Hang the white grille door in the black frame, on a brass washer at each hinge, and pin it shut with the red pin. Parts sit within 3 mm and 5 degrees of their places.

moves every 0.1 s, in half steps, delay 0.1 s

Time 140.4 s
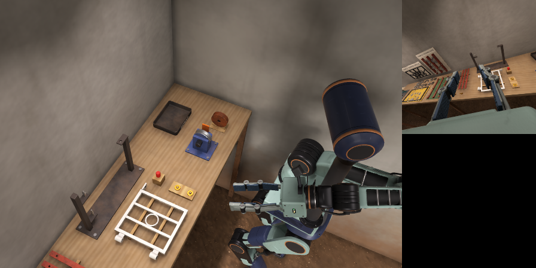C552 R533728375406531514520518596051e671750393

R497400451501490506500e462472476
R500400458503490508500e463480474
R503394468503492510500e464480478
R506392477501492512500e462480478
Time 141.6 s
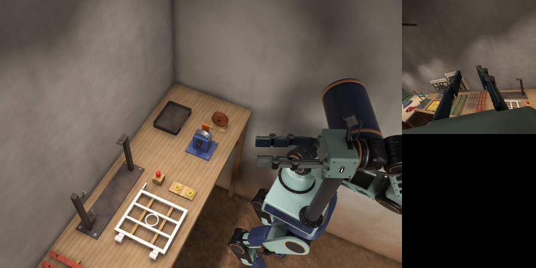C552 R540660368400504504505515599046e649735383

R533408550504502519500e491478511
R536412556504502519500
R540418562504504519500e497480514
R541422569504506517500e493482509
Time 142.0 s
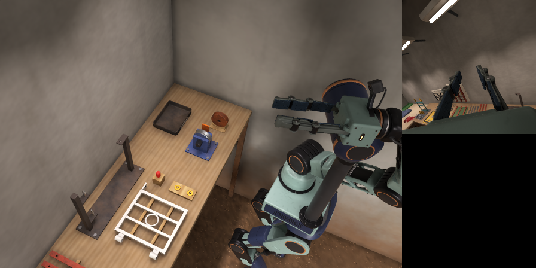C552 R548640379401491506505512599046e647729386

R541432573503506514500e500482516
R542440581503506512500
R541450589503506510500
R540462595503506506500
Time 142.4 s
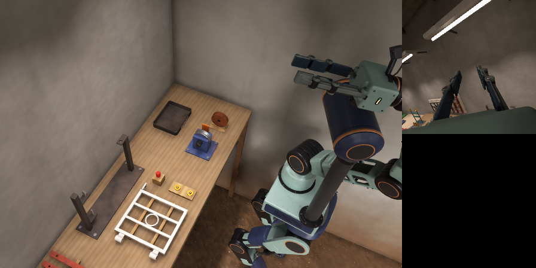C552 R557626396402481510508510599046e647725390

R538480600502506502500
R531496604500508500500
R525510603498508496500e508496515
R521524603497508492500
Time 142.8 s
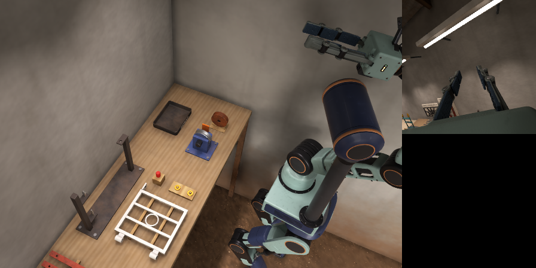C552 R565622418403480514512509599046e651722397

R513536602497508490500
R508544599497506488500
R500552595497506488500
R492560592495506487500
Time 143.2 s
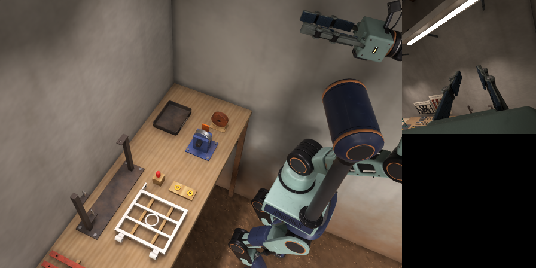C552 R568630440402488518517510598046e654721401

R483566587495506485500e504498504
R475570582497504486500e494494497
R464572575497504488500e494496499
R457572568497504490500e499496506
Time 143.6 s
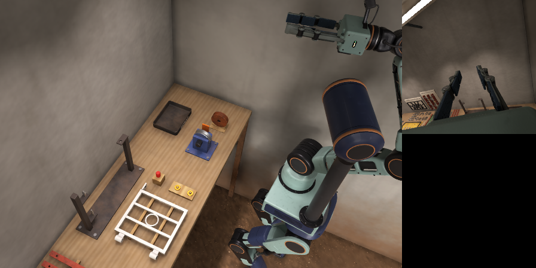C552 R563645459402498521521510597046e656721403

R445570561497502490500e501492510
R434568553499502492500e499488514
R429564545501500494500
R432558535500500496500
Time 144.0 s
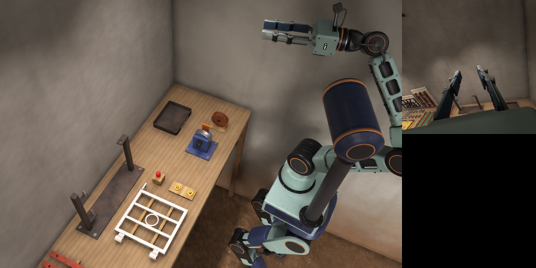C552 R550660472403504522523510597046e656719405

R447542527
R462528516500500498500
R481514506
hold
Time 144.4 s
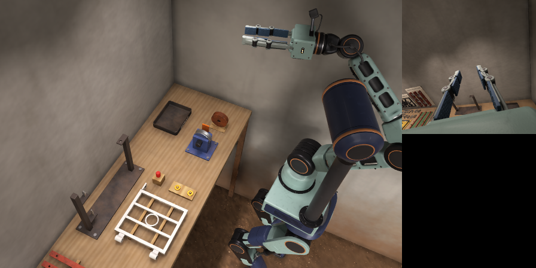C552 R540668477403506522522510597046e656717409

R500500500
hold
hold
R496506504
R487514507498502500500
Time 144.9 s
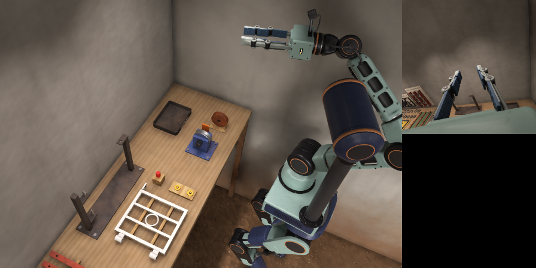C552 R540668477403506522523510597046e655716409

R470530515498506502500
R451548523498508502500
R438562532498510504500
R430570537498512504500
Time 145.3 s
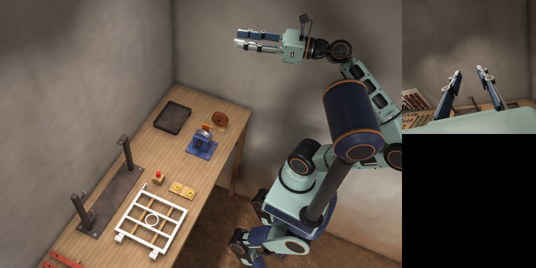C552 R534675480403505525526511596046e654716409

R428574537498512504500
R428574537498512504500
R426574536498514504500
R426574536498514504500
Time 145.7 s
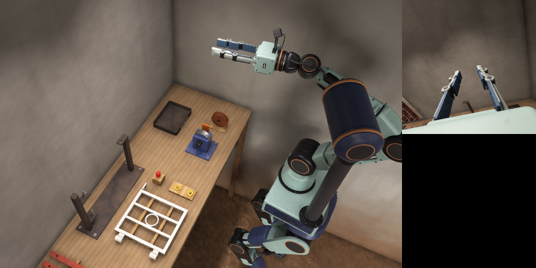C552 R516692489406503535535514593046e652709420

R426574534498514504500e490460632
R428572533498516504500
R423570528500516504500
R419570524500516504500
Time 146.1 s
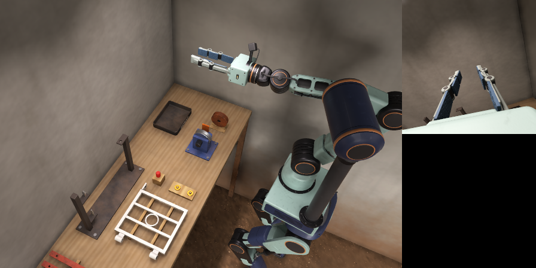C552 R502706496410501544543517588046e649703440

R416568519502520504500
R412564513504522504500
R410554499506526503500
R412544481510530501500
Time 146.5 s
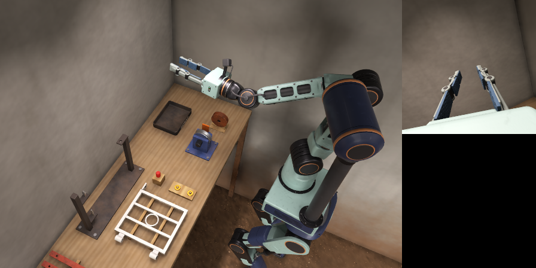C552 R484721501417498556555518582046e624693450

R422536456512534497500
R439532429511534493500
R465536412507528489500
R492548409504522484500
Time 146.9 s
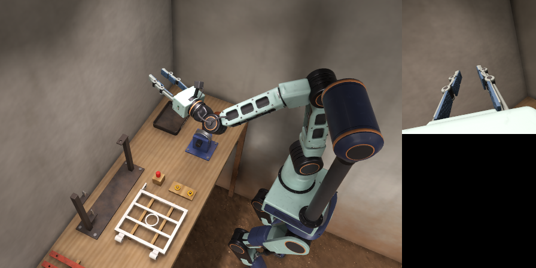C552 R467729492433495574573511567046e592692446

R511562417500516484500
R520574426494508485500
R527582434489504487500
R532586441489502489500
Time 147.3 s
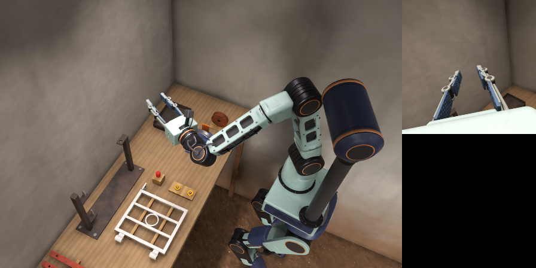C552 R468743473442503582582502558046e579695440

R536590445487500489500
R537590450487498489500
R541590452485498488500
R541594452485498488500
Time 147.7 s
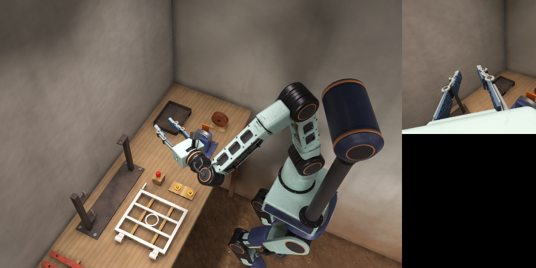C552 R475762461443515581582500558046e576697437

R541592454485496488500
R543592456485496488500
R545590454485496488500
R543592454485496488500
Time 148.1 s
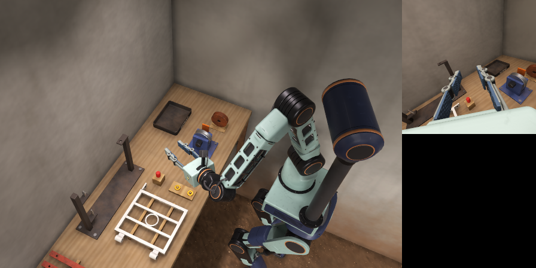C552 R485782451442528577580500560046e573698433

R545592454485496488500e481514472
R545590456485496488500
R545590454485496488500
R545590454485496488500
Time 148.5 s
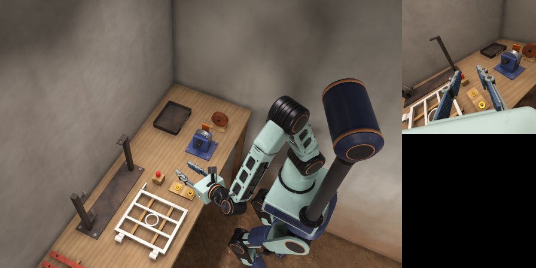C552 R494802441443540572578500563046e568701427

R541584458487496489500
R534572465489496491500
R520558480491498493500
R506544497
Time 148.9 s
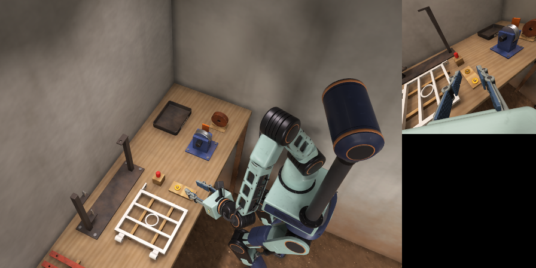C552 R504822431444551565576500565046e561708420

R495530506
R493516505
R498506504
R500502502
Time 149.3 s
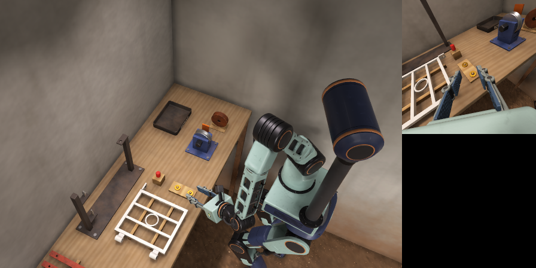C552 R503827432444552565576500565046e558710419

hold
hold
R495508506
R493520513
R488534523498500500500
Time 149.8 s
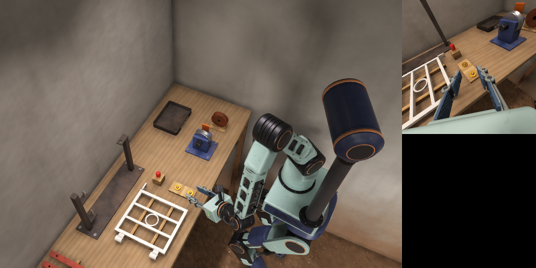C552 R503828432444553564576500565046e557711419

R485538527
R487534525
R490528517
R495516512
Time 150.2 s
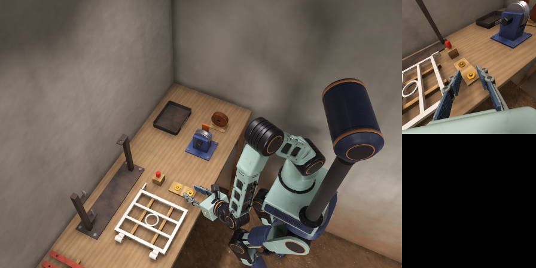C552 R500836438445553564576501565046e550716418

R497508508
R500504504
hold
R500502500500500500490
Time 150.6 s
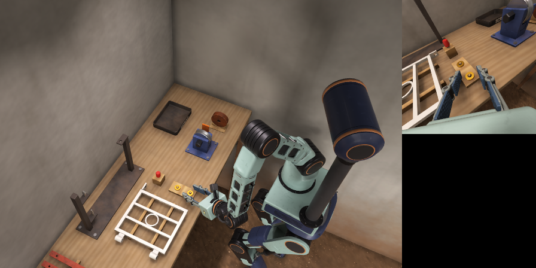C552 R499838439444553564576501565046e549717418

R500502500500500500490
R500502500498500500490
R500502502498500500475
R498502500
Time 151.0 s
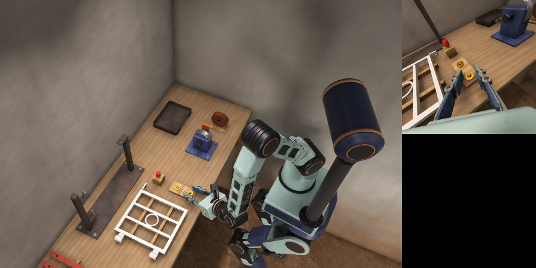C552 R500838439444553564576501565031e549717418

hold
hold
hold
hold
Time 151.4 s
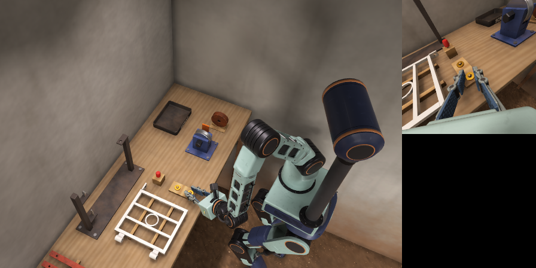C552 R499838439444553564576501565024e549717418

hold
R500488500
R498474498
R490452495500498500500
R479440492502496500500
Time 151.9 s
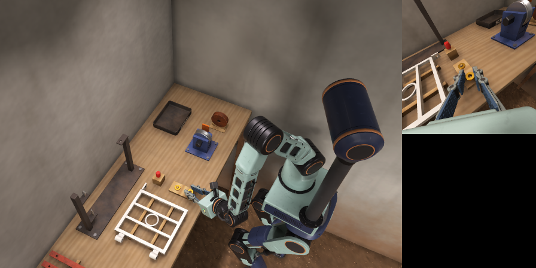C552 R499834439444554563576501565024e551714420

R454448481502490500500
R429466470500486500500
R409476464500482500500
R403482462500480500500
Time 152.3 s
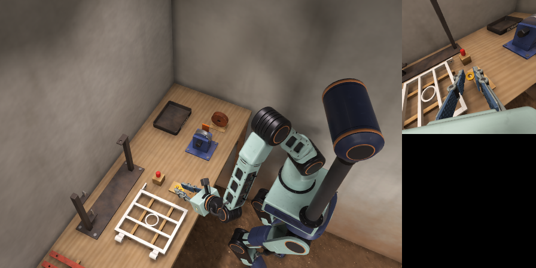C552 R487824434440554559570501571025e557709424

R402482458500478502500
R402484456500478502500
R400484457500478502500
R400484457500478502500
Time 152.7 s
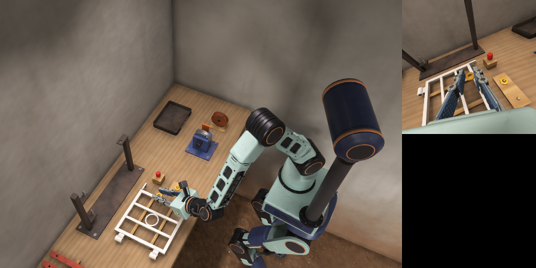C552 R466820425432553550559501581024e553711425

R402482458500478502500
R400482457500478502500
R400484459500478500500
R400486459500478500500
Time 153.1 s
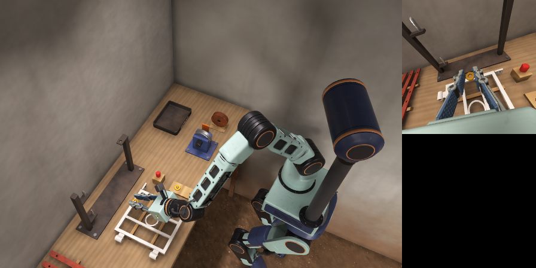C552 R441816416424553538545500589024e546717426

R399490467498482502500
R396492473498484502500
R401498484500488502500
R412502491500492502500
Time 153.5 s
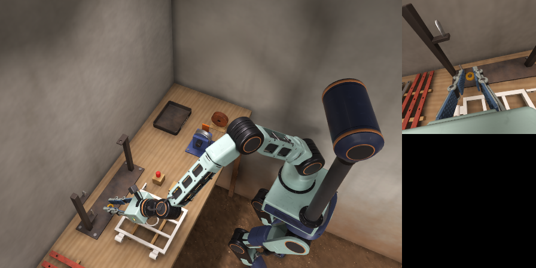C552 R422814410421553530536501593024e539723426

R432504497
R458504500
R476502501
R488502501
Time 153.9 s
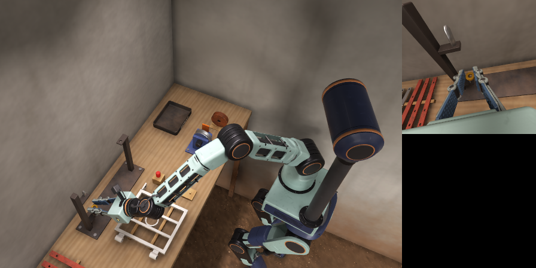C552 R409814410420553528533501594024e533732426

hold
R500500500
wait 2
R494506497
R490512495
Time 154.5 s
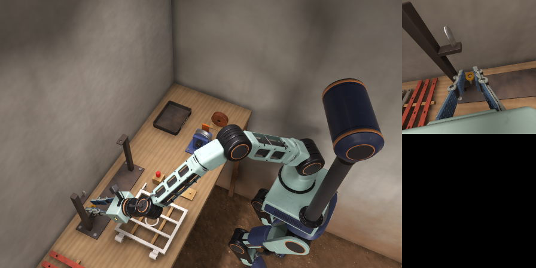C552 R408815410420552528533501594024e532733426

R490520495
R494524495
R498530498
R500536500
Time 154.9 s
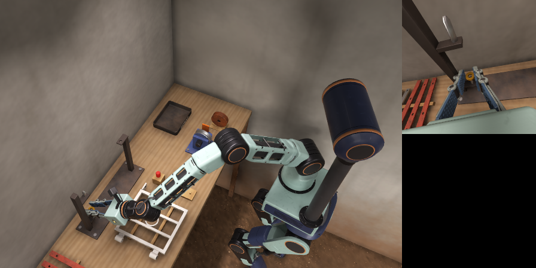C552 R406818409420552528533501594024e530737425

R500532500
R500528500
R500520500
R500512500
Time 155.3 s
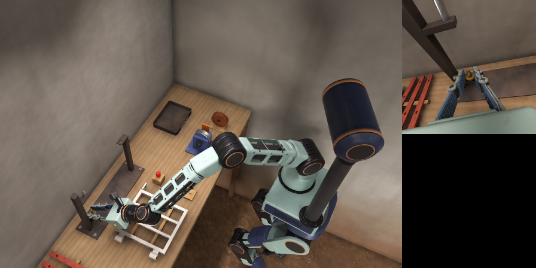C552 R406825409420552528533501594024e528741424

hold
hold
R500502500500500500510
R500502500500500500505
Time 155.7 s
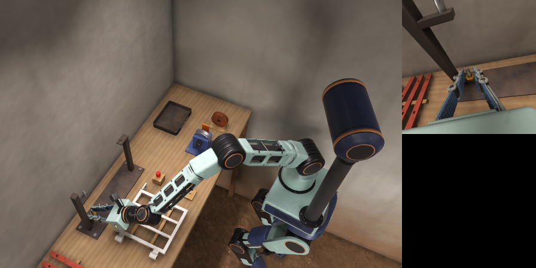C552 R406827409419552528533501594024e528742424

hold
hold
R502500498
R510494497
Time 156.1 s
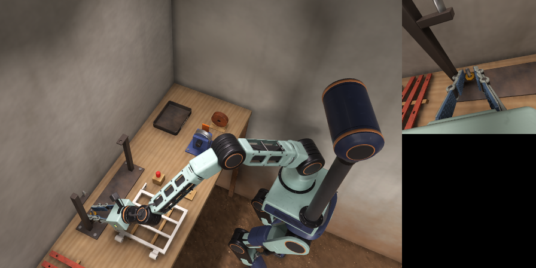C552 R406827409419552528533501594029e528742424

R523486492
R543472490
R561464490500500500516
R581466498500504500500
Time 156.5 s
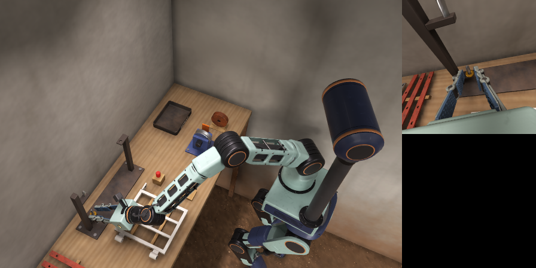C552 R413823408419552528533501594029e533733423

R591478510500506498500
R596492526500510498500e541446510
R597500538500512500500
R596506542500512500500
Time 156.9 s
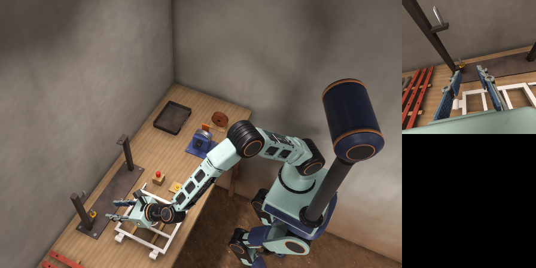C552 R430819410420552530536502593045e541723424

R596506542500514498500
R596506544500514498500
R598506544500514498500
R596506544500514498500
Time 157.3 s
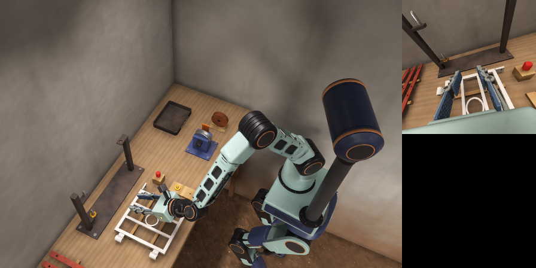C552 R451820418423552537544502590045e549714425

R596508542500514498500
R596508544502512498500
R596506544502512498500
R596508544500514498500
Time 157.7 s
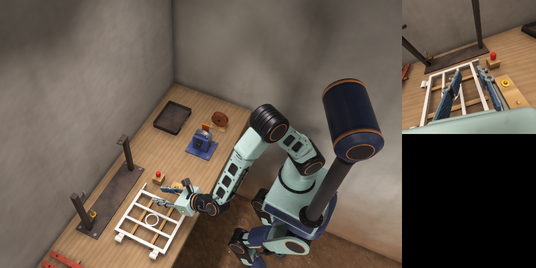C552 R472821428427553543551501586045e556708427

R590512544500514500500
R570522542500512500500
R546532539500508498500
R519534530500506498500
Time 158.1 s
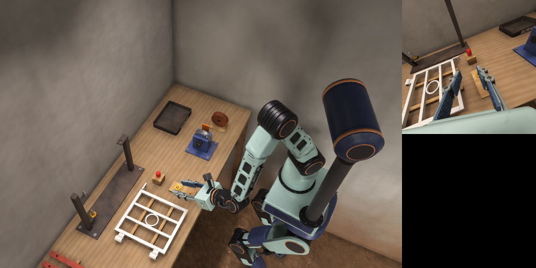C552 R491824436430553549558502581045e561705427

R502532520
R493522511
R493512505
R498504502
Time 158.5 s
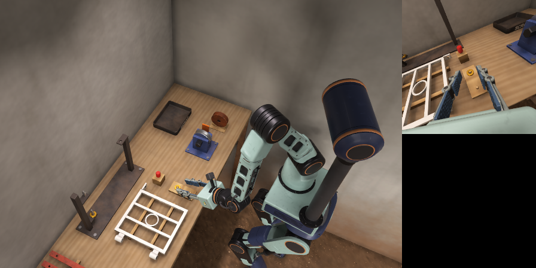C552 R492830441432553550560501580045e556709426

R500502500
hold
hold
R496506504
R489514509
